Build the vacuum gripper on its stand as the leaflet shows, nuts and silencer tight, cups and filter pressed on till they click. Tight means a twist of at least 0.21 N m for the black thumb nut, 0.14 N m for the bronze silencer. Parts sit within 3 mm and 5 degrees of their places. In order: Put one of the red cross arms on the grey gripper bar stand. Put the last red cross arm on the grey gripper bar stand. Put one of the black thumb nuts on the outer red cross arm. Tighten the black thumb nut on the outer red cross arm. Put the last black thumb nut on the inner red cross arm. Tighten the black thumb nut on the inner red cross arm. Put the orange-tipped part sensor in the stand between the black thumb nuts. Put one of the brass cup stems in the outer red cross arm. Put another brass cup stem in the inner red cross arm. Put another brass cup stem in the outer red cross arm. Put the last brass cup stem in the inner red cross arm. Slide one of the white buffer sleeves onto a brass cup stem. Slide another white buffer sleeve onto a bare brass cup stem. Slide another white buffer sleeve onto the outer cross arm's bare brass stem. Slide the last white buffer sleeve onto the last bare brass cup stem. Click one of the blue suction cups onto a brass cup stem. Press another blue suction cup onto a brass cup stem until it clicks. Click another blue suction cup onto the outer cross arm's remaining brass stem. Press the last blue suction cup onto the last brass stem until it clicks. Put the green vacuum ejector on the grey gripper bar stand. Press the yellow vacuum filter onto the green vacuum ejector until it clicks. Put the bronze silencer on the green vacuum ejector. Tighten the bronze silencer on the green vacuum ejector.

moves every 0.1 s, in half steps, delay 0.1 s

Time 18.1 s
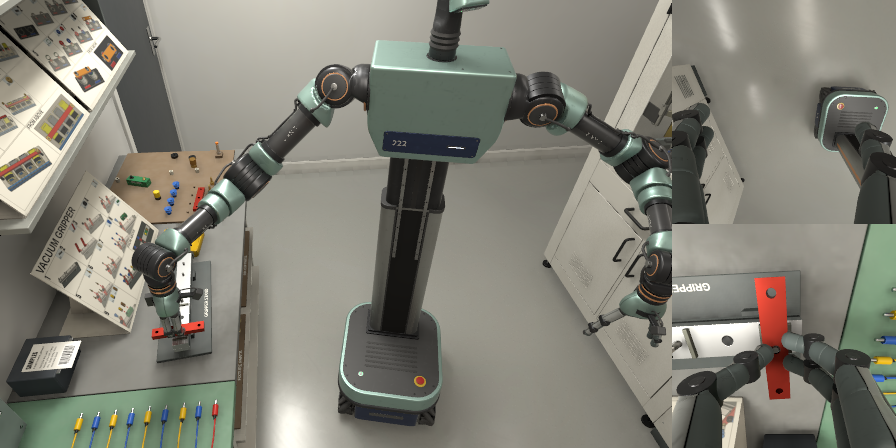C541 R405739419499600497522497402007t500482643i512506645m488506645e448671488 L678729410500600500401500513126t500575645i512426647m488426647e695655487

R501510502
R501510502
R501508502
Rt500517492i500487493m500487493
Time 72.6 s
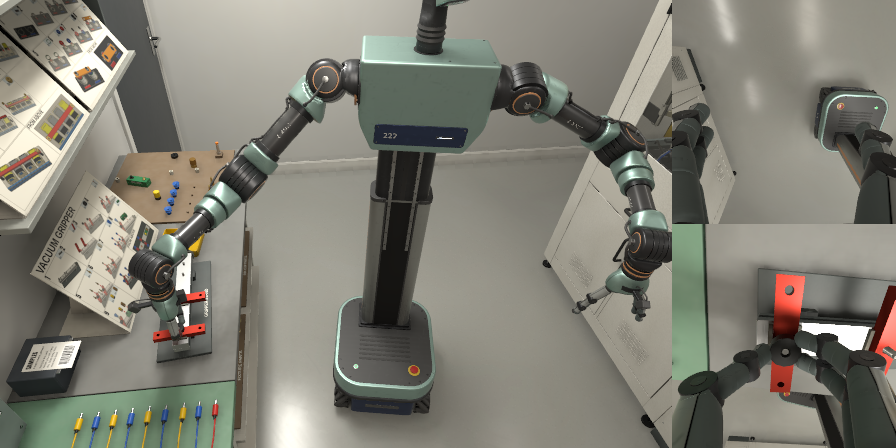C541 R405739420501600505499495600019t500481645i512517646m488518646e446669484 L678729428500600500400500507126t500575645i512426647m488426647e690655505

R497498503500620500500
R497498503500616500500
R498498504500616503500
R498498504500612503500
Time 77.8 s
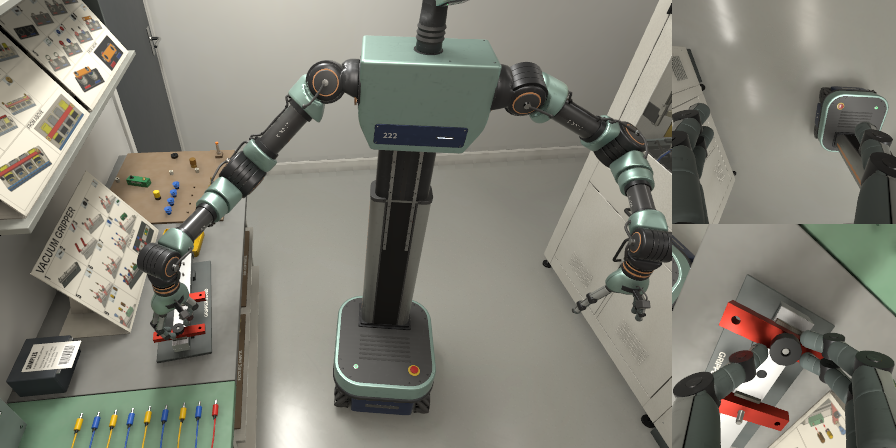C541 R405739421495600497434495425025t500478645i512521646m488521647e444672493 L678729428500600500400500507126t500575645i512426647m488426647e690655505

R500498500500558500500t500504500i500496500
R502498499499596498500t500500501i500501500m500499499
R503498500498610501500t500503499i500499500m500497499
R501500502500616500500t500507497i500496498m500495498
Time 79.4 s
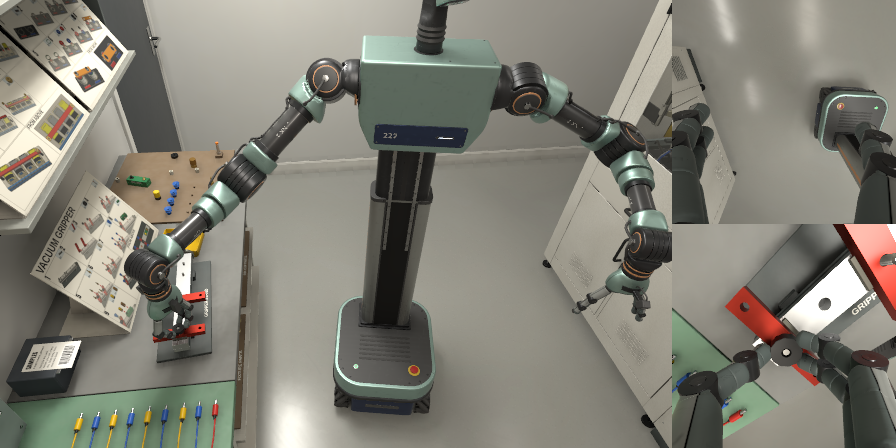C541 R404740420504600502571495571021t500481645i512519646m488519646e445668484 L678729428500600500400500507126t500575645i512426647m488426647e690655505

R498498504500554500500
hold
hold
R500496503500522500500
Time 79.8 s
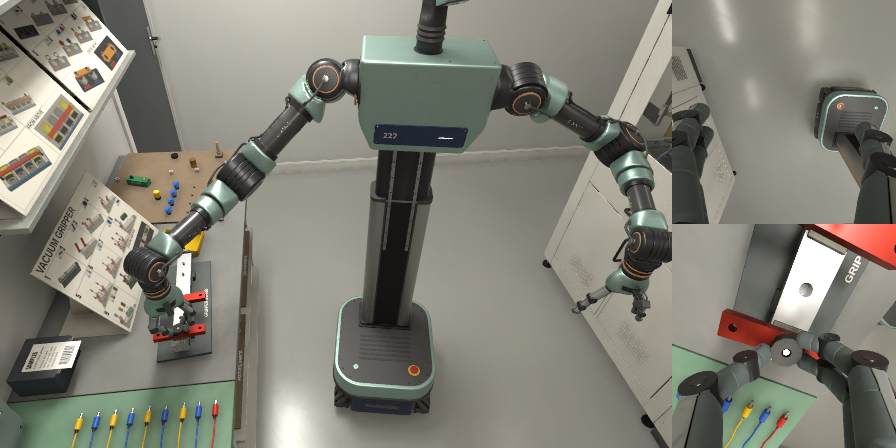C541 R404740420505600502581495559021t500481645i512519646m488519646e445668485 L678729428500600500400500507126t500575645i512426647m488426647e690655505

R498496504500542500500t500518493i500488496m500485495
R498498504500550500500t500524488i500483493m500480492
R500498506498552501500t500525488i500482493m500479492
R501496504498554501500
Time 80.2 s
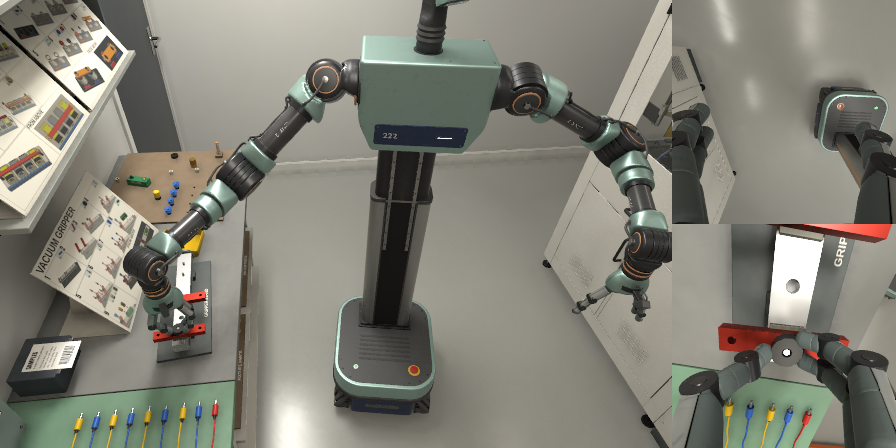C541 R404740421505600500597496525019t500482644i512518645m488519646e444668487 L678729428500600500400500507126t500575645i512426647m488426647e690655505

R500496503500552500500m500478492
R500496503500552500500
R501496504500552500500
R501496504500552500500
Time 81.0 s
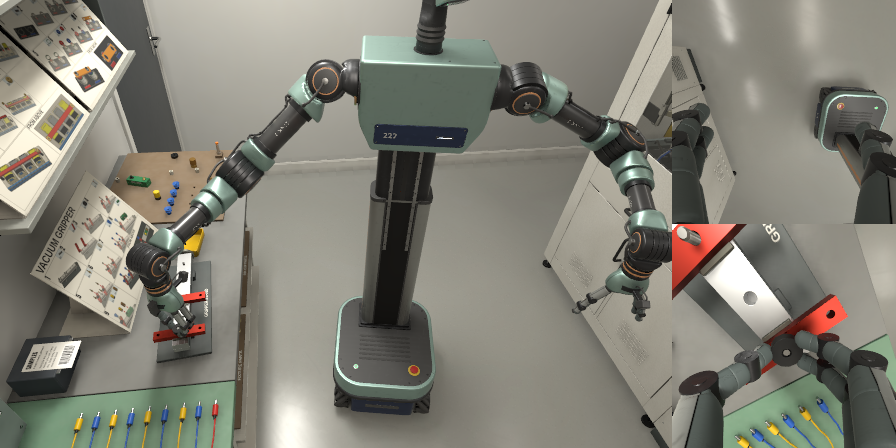C541 R404740421504600497589495455019t500482644i512518646m488519647e443669490 L678729428500600500400500507126t500575645i512426647m488426647e690655505

R500496503498552501500
R500496503500552500500
R500496503500552500500
R501496502500552500500
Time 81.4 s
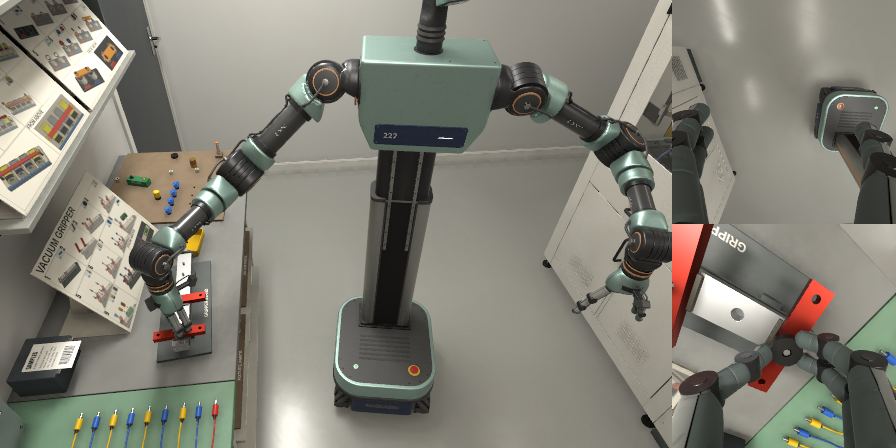C541 R404740421502600495561495421019t500482644i512518646m488519647e443670492 L678729428500600500400500507126t500575645i512426647m488426647e690655505

R501496502500552500500
R501496502500552500500
R501496502500554500500
R500496503500552500500
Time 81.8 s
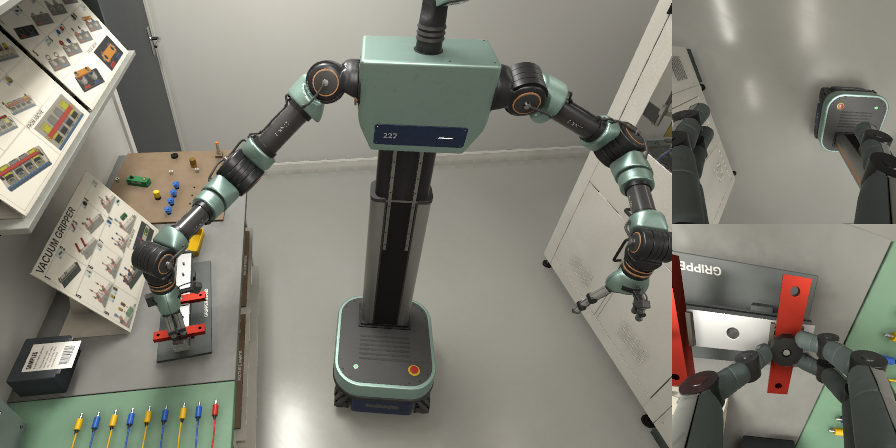C541 R405740421500600495531495405019t500482644i512518646m488519647e443671494 L678729428500600500400500507126t500575645i512426647m488426647e690655505

R501496502500552500500
R501496502500552500500
R500496503500550500500
R500496503500530500500
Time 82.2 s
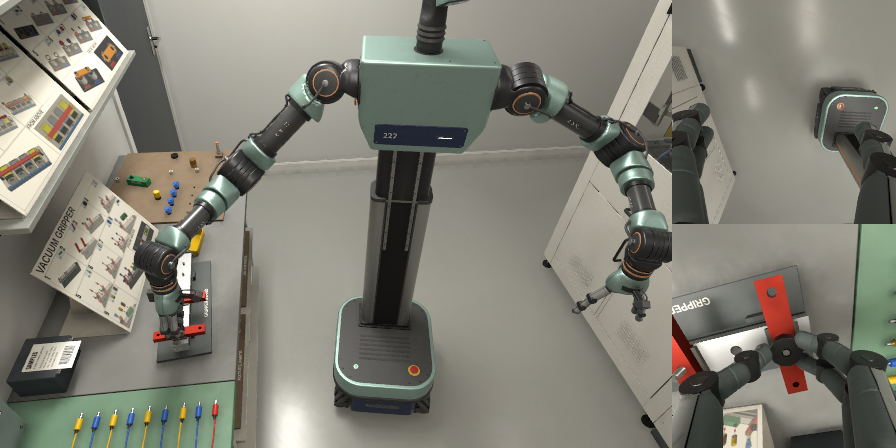C541 R405740421498600495491495401019t500482644i512518645m488519647e443671494 L678729428500600500400500507126t500575645i512426647m488426647e690655505

hold
R500496503500502500500
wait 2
Rt500518492i500487496m500483494
R498494501500492500500t500506498i500496499m500494498
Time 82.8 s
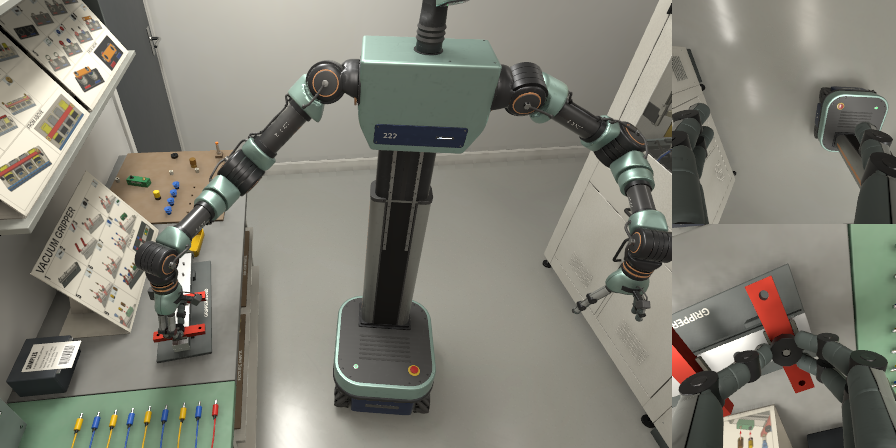C541 R405740421498600495489495401019t500482644i512517646m488519647e443671494 L678729428500600500400500507126t500575645i512426647m488426647e690655505

R497494503500456500500t500499500i500501500m500501500
R497494503500416500500t500498500i500502500m500502500
R497496503500396500500t500498500i500503500m500504500
R498498501500394500500t500496500i500502499m500505500
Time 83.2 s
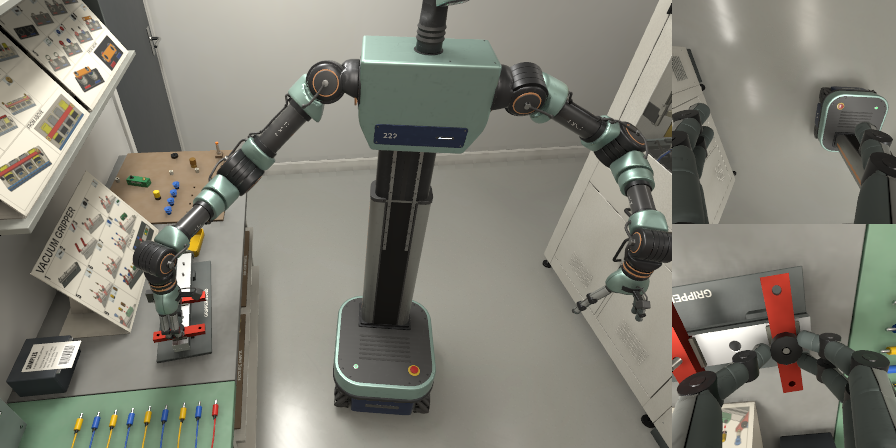C541 R404739421500600495540495408024t500479645i512522647m488520647e442670493 L678729428500600500400500507126t500575645i512426647m488426647e690655505

R498498501500392500500t500495500i500504499m500506500
R498500501500392500500t500495500i500504500m500504500
R500500500500392500500
R500498500500390500500
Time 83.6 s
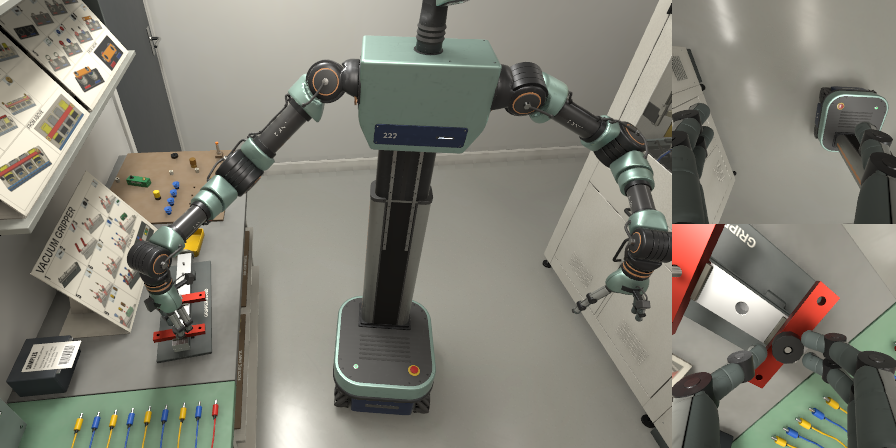C541 R404739421504600497593495464034t500474645i512525646m488526647e443669490 L678729428500600500400500507126t500575645i512426647m488426647e690655505

R500498500500392500500
R500498500500390500500
R502498499500390500500
R503498500500390500500t500503501i500497501m500495500
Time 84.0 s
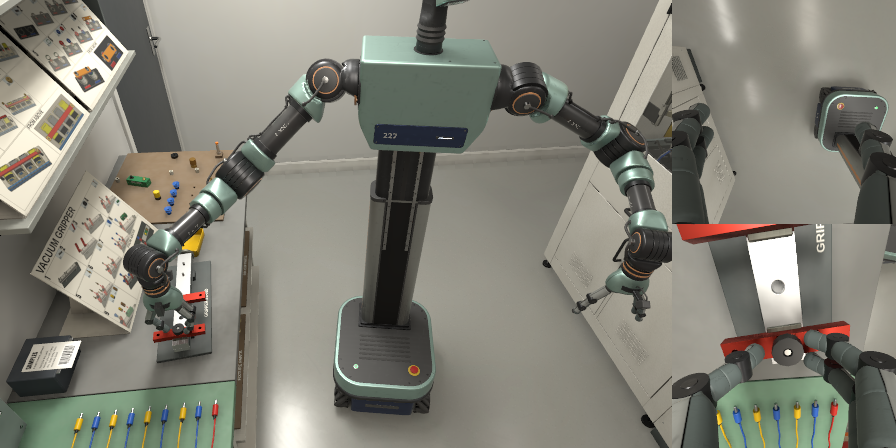C541 R404739421505600501591495542035t500473645i512526646m488526647e444668486 L678729428500600500400500507126t500575645i512426647m488426647e690655505

R503498500500390500500t500504501i500496501
R501498502500400500500i500495500m500495500
R501498502500436500500t500505500i500494500m500495500
Rt500501500i500498500m500499500
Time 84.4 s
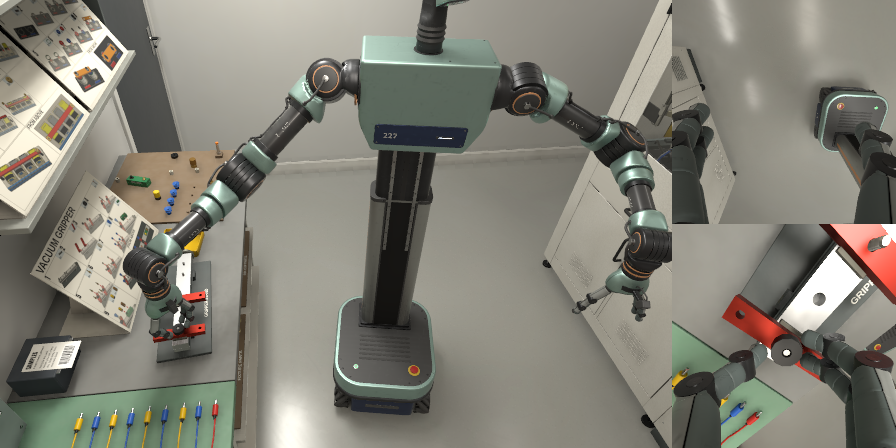C541 R404739420504600504545495589026t500478646i512521647m488521647e445668484 L678729428500600500400500507126t500575645i512426647m488426647e690655505

R500498503498496501500t500505499i500496499m500497499
Rt500508497i500494498m500494498
Rt500506497i500495498m500495498
Rt500505498m500495499
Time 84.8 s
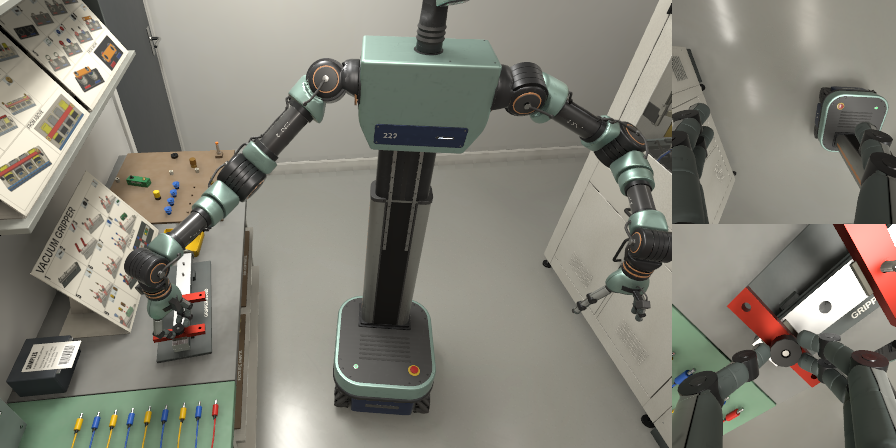C541 R404740420503600504543495590021t500480645i512518646m488519646e445668484 L678729428500600500400500507126t500575645i512426647m488426647e690655505

R501496502500504500500t500507498i500495499m500493498
R498496501500522500500t500513496i500491498m500489497
R498496501500540500500t500518493i500487496m500485495
R500496503500548500500t500520491i500485494m500483493
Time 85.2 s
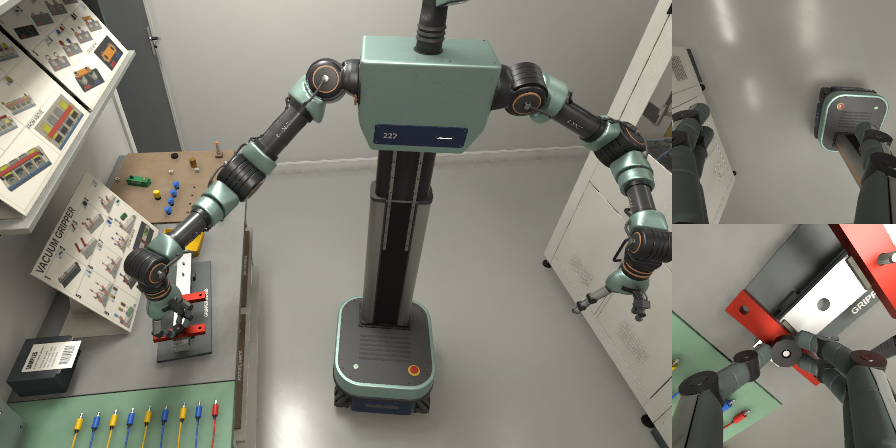C541 R404740420504600504560495580019t500482645i512518646m488519646e445668484 L678729428500600500400500507126t500575645i512426647m488426647e690655505

R500498503500550500500t500522490i500483493m500480492
R500496503500552500500t500524488i500482492m500479491
R500496503498552501500m500479492
R500496503498552501500
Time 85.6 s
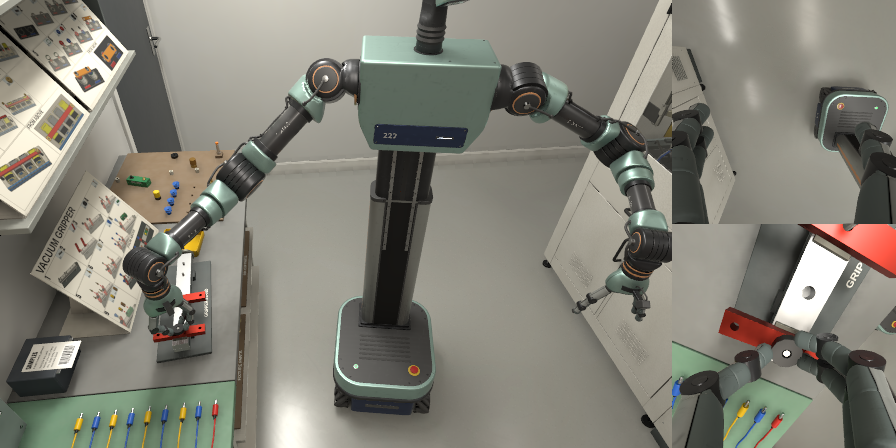C541 R404740421504600502585495553019t500482645i512517646m488519646e444668485 L678729428500600500400500507126t500575645i512426647m488426647e690655505

R500496503500550500500
R500496500500538500500
R502496499500526500500
R500496497498520501500t500522489i500485494m500476490
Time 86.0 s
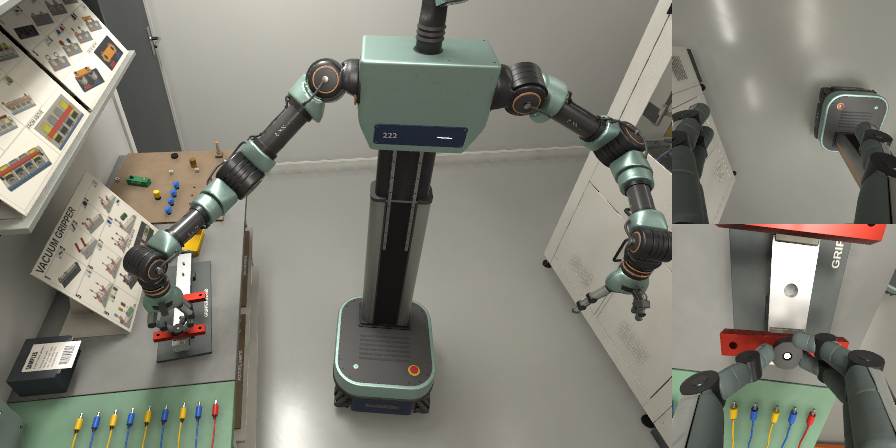C541 R404740422505600501595495532017t500483644i512515645m488520647e444668486 L678729428500600500400500507126t500575645i512426647m488426647e690655505

R502496496497518500500
R502496496497516500500
R500496494500518500500
R500496494500532500500
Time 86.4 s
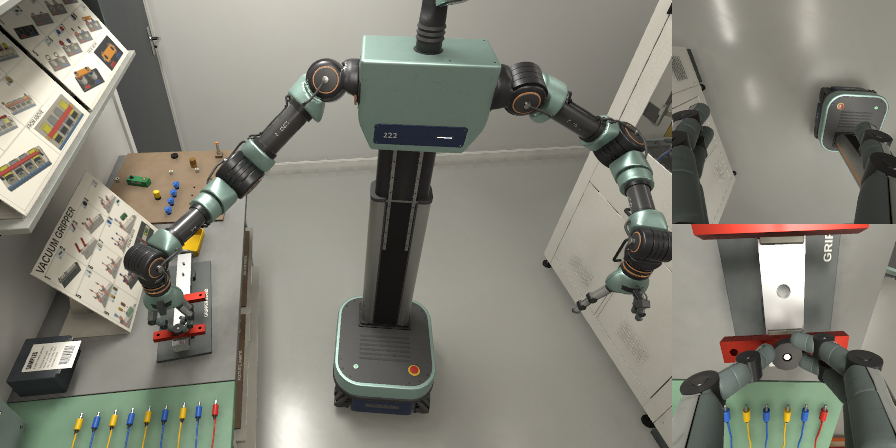C541 R404740422505600500598495520016t500484644i512514645m488521647e444668487 L678729428500600500400500507126t500575645i512426647m488426647e689655505

R500496494498542501500
R500496494498536501500t500521490i500488495m500474489
R500500500500486500500
hold
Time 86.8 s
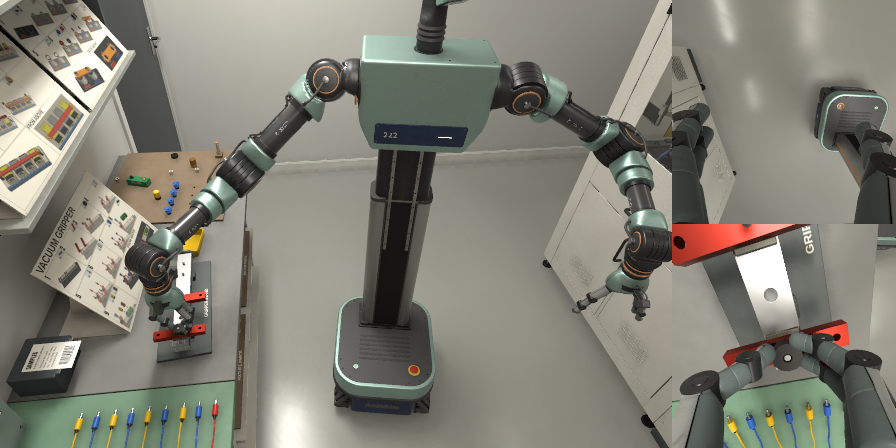C541 R404740422505600500600495506016t500484644i512513645m488521647e443669488 L678729428500600500400500507126t500575645i512426647m488426647e689655505

hold
hold
hold
R500498503
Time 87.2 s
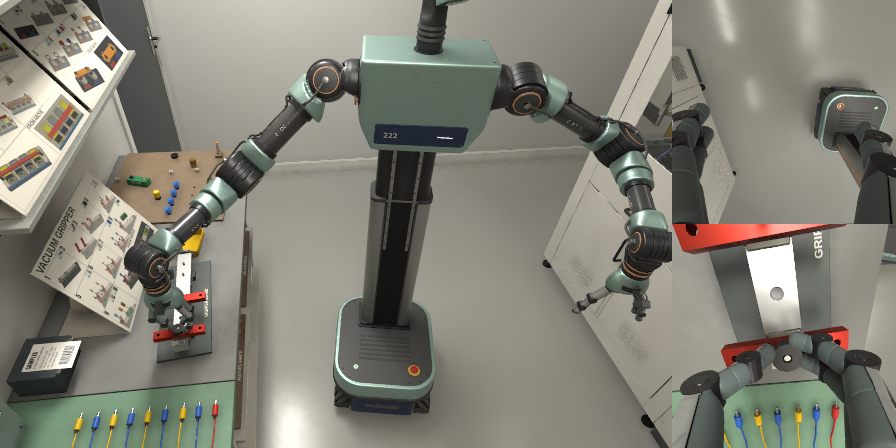C541 R404740422505600500599495511015t500484644i512512645m488521647e443669488 L678729428500600500400500507126t500575645i512426647m488426647e690655505

Ri500490496m500473489
hold
Ri500493497m500473488
hold
hold
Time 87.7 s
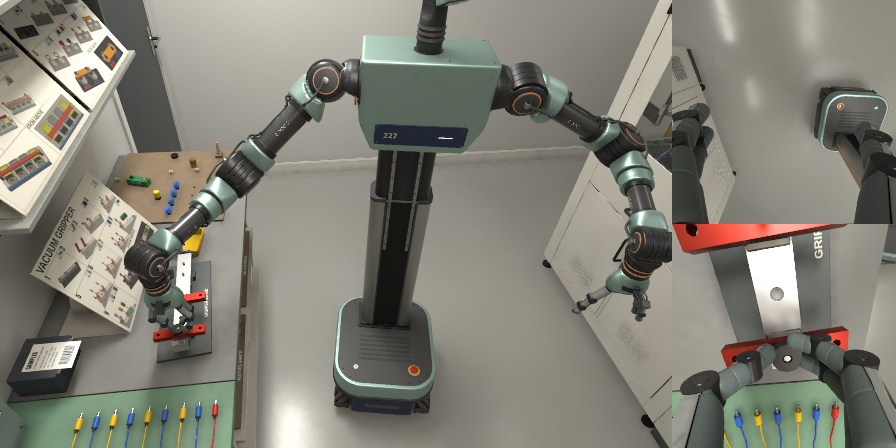C541 R404740422505600500599495511016t500483644i512512644m488522647e443669489 L678729428500600500400500507126t500575645i512426647m488426647e690655505

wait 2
Rt500516494i500495498m500479492
Rt500505498i500498499m500493498
R500498503t500499500i500501500m500501500
Rt500498500i500502500m500502500
Rt500497500i500503500m500503500
Rt500496500i500504500m500503500
Rt500492500i500513501m500506499
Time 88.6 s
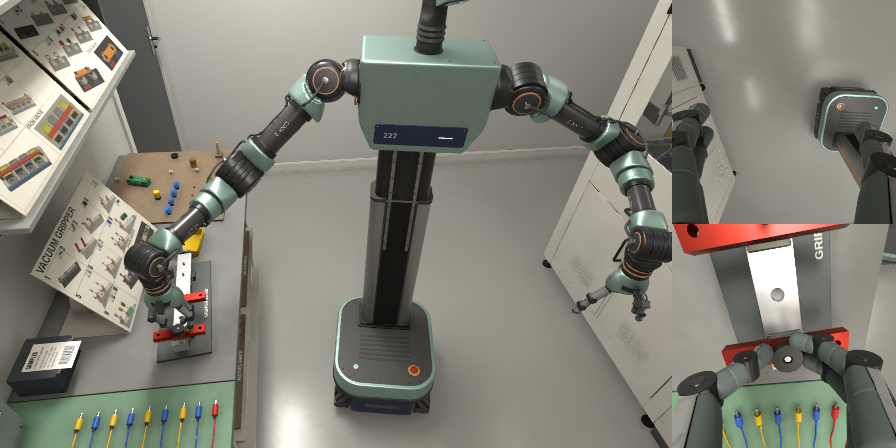C541 R404740423505600500599495511022t500480644i512514644m488525647e443669489 L678729428500600500400500507126t500575645i512426647m488426647e690655505

Rt500493501i500516502m500504500
Rt500494501m500501500
Ri500505501
R501494504500498500500t500497501i500501501m500499500
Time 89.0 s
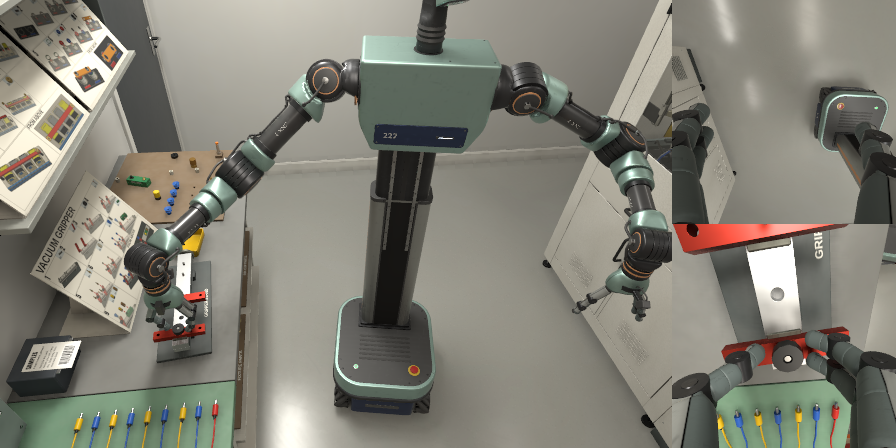C541 R404740422505600500599495511037t500473645i512528646m488528647e443669489 L678729428500600500400500507126t500575645i512426647m488426647e690655505

R507476508500484500500
R513460515500466500500m500501500
R527468538498444501500
R540488556498426501500
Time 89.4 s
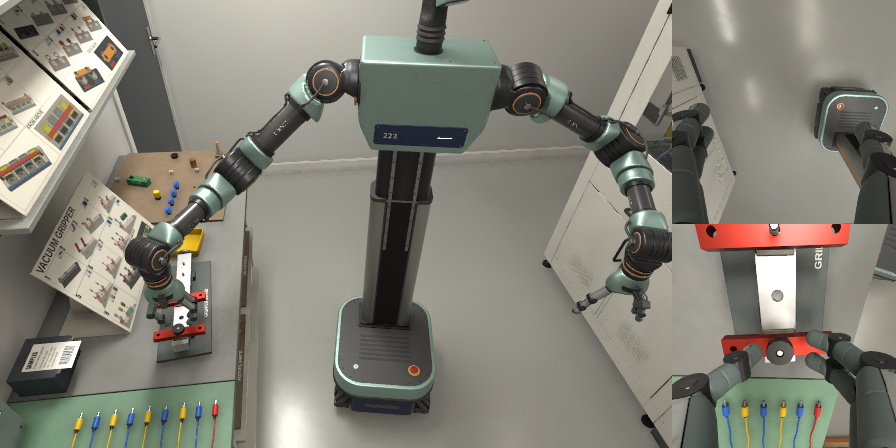C541 R407734426504600501594496534039t500471646i512528647m488528647e440669496 L678729427500600500400500507126t500575645i512426647m488426647e690655505

R545498562498422501500
R541498554500430500500
R525498532500458500500
R509500511
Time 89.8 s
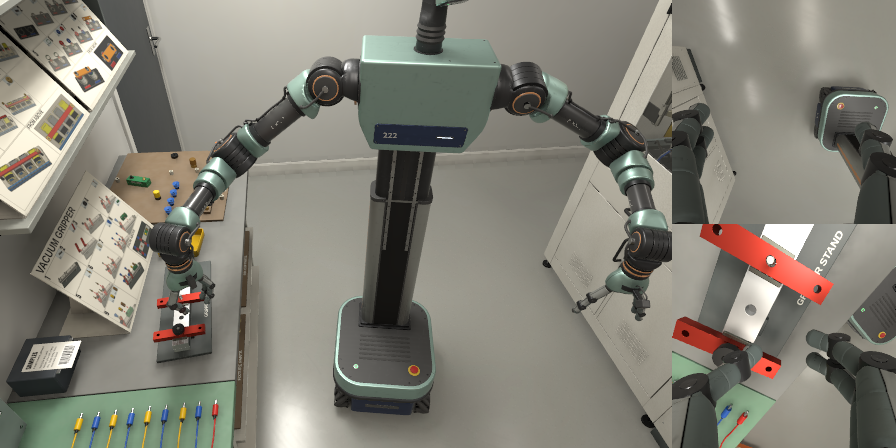C541 R414734436502600502568497574039t500471646i512528647m488528647e436668511 L678729428500600500400500507126t500575645i512426647m488426647e690655505

hold
hold
R500498503
R500496506500500500500
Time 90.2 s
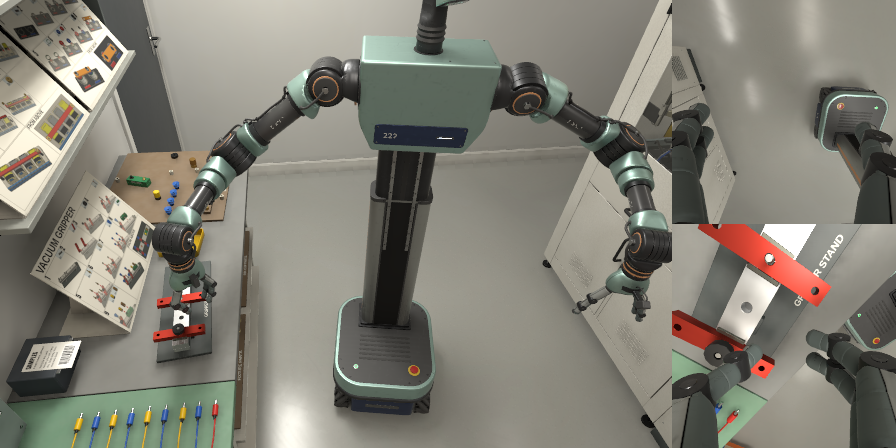C541 R415734436502600502567497574039t500471646i512528647m488528647e436668511 L678729427500600500400500507126t500575645i512426647m488426647e690655505

B500499498
R500498503 B498495491
B495489481
B492483470
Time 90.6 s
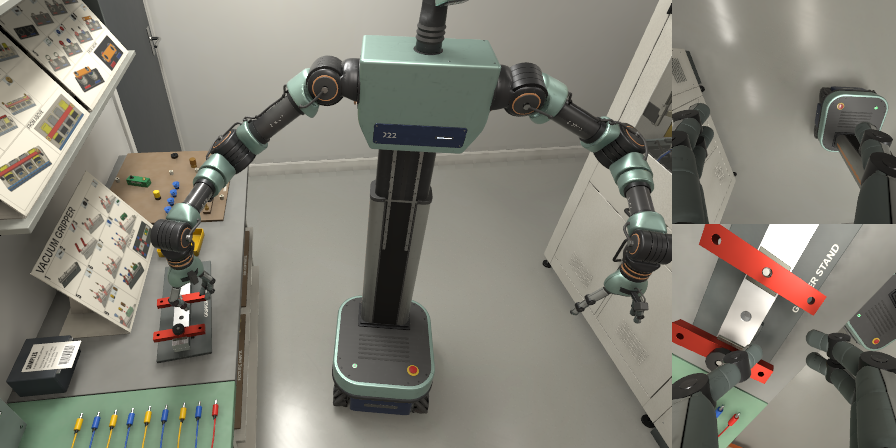C541 R411733441502600502569497572039t500471646i512528647m488528647e433668516 L674730425499600500401499510126t500575645i512426647m488426647e687655502

B490477460
B488472450
R495502504 B486469443
B484465436
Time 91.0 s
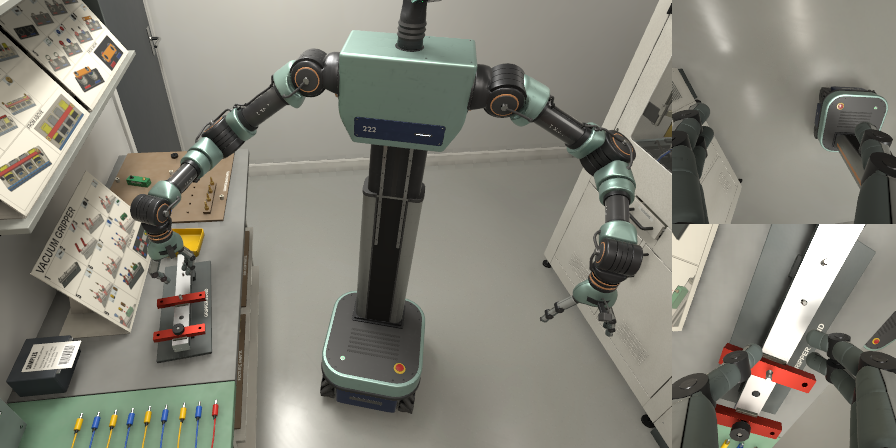C541 R388734469502600502579497562039t500471646i512528647m488528647e421667540 L647729417500600500403500524126t500575645i512426647m488426647e671655491

B481461429
B480460426
B478457420
B479457420
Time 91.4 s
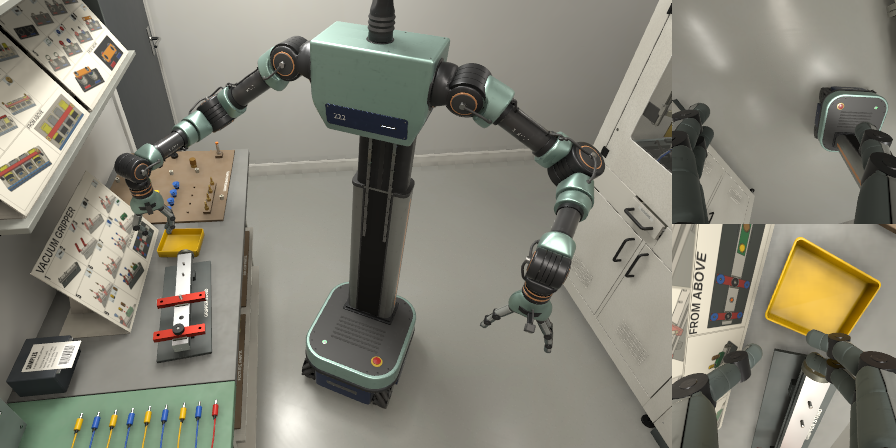C541 R363734518503600501590497543039t500471646i512528647m488528647e411667580 L604729410500600500410500544126t500575645i512426647m488426647e644654478

B478455418
B479457419
B479458421
B480460425
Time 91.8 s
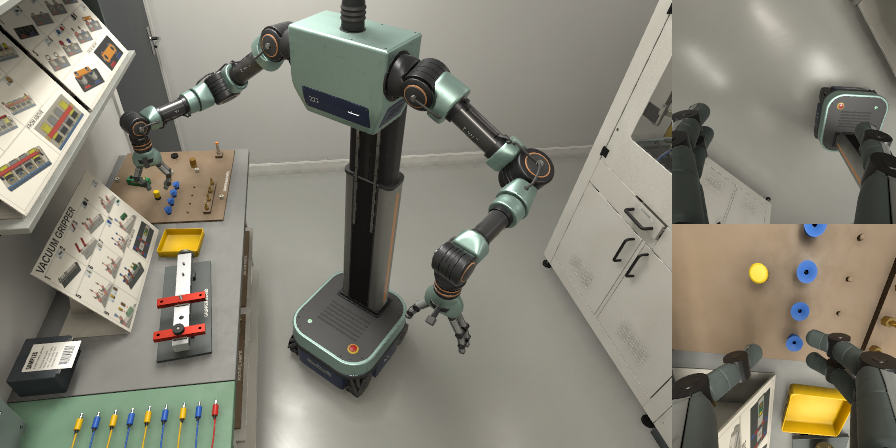C541 R348734578503600500598497520039t500471646i512528647m488528647e409667626 L555729415500600500424500565126t500575645i512426647m488426647e610655470

B482462431
B484465436
B486469443
B488475453
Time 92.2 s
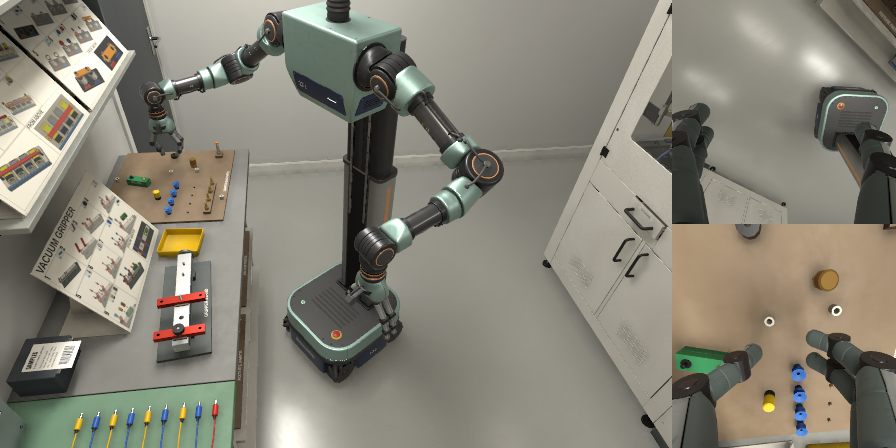C541 R347734631503600500600497499039t500471646i512528647m488528647e416668661 L516729429500600500439500579126t500575645i512426647m488426647e584655471

B490479461
B493484472
B496489481
hold
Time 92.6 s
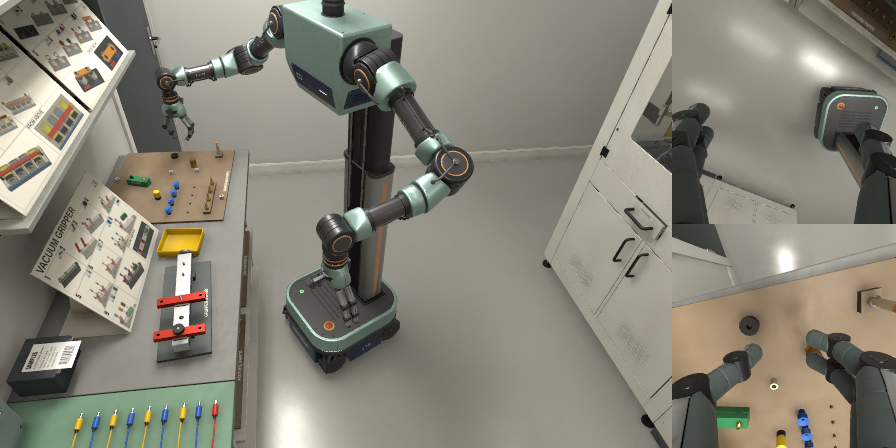C541 R349734650503600499600497492039t500471646i512528647m488528647e422668678 L503729435500600500445500584126t500575645i512426647m488426647e571655473

hold
hold
hold
hold
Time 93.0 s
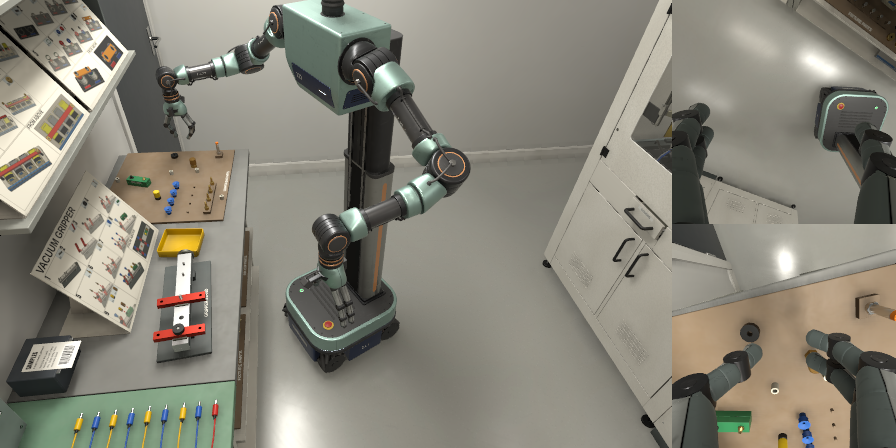C541 R350734649503600500600497491039t500471646i512528647m488528647e422668678 L503729434500600500445500584126t500575645i512426647m488426647e571655473

hold
hold
hold
hold
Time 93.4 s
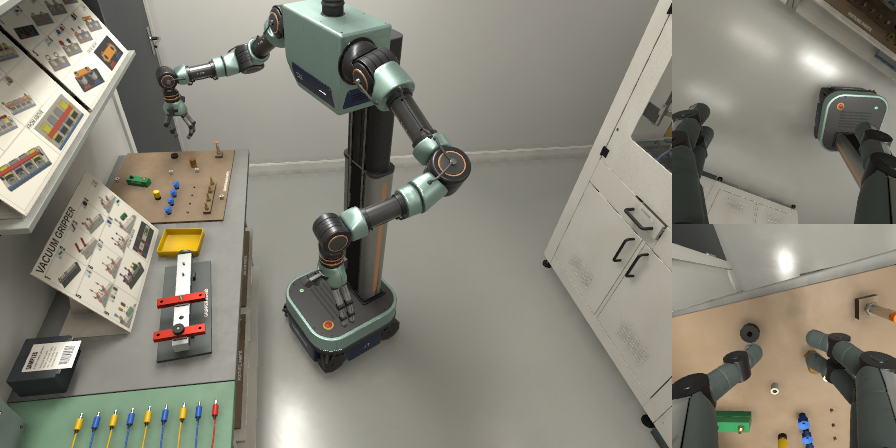C541 R349734650503600500600497491039t500471646i512528647m488528647e422668678 L503729435500600500445500584126t500575645i512426647m488426647e571655473

hold
R476500497
R449508493
R438536490
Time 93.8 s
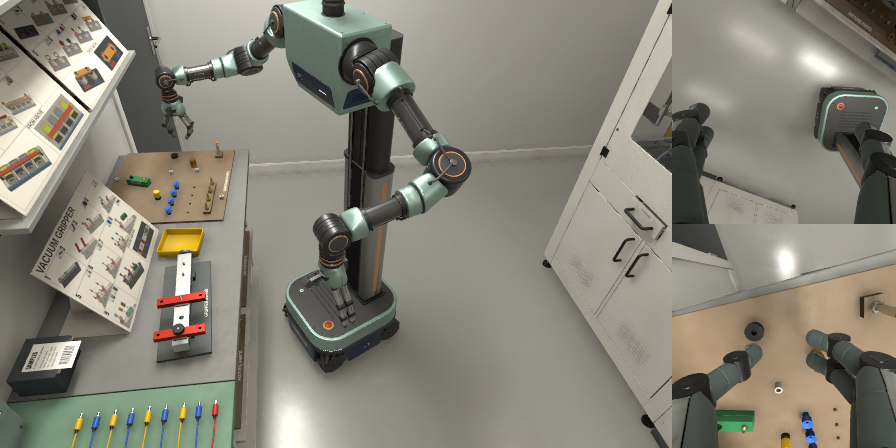C541 R342736648503600499600497491039t500471646i512528647m488528647e418670672 L503729435500600500445500584126t500575645i512426647m488426647e571655473

R444562487
R467570492
R489560496
R501534502
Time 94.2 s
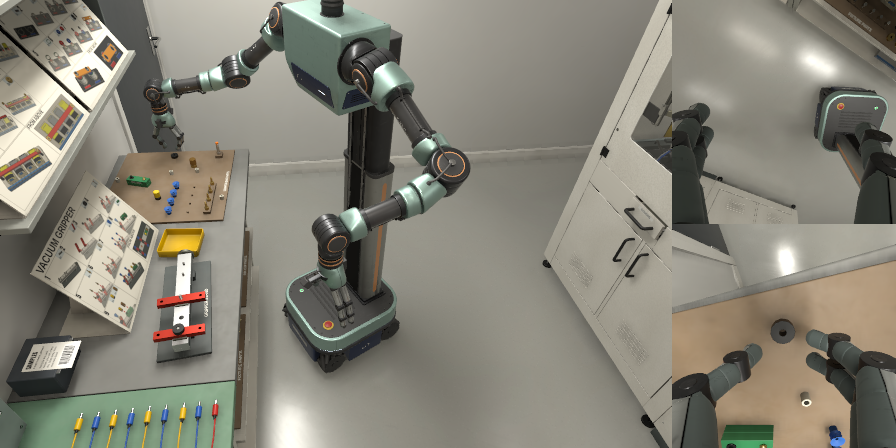C541 R336749646504600499600496491039t500471646i512528647m488528647e412673656 L502729435500600500445500584126t500575645i512426647m488426647e571655473

R503510503
hold
hold
hold
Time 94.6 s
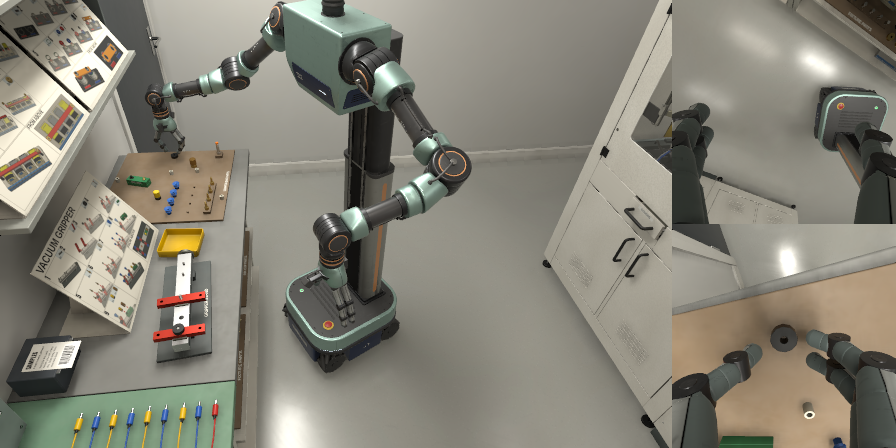C541 R336750647503600500600497491039t500471646i512528647m488528647e411673656 L503729435500600500445500584126t500575645i512426647m488426647e571655473

hold
R501520502
R503538503t500504500i500495500m500495500
R501532502t500512500i500487500m500488500
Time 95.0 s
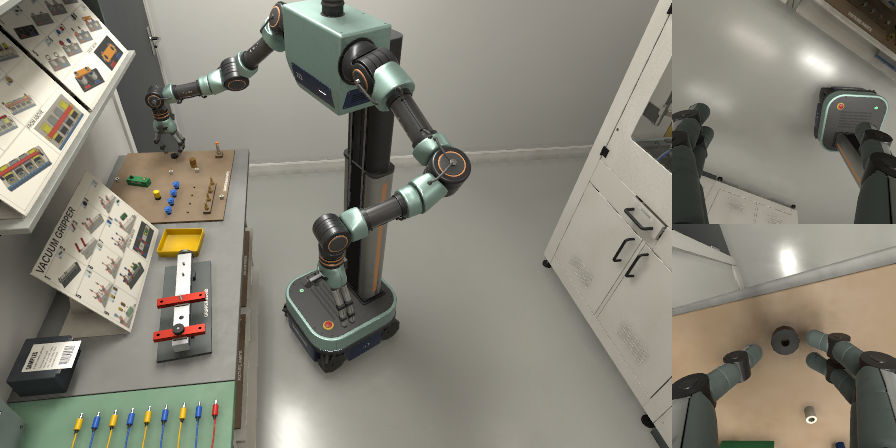C541 R336754647503600500600497491038t500472646i512527647m488528647e411673653 L503729435500600500445500584126t500575645i512426647m488426647e571655473

R501516502t500512500m500488500
Rt500503499i500497499m500497499
Rt500510496i500492497m500492497
Rt500519491i500485493m500486494
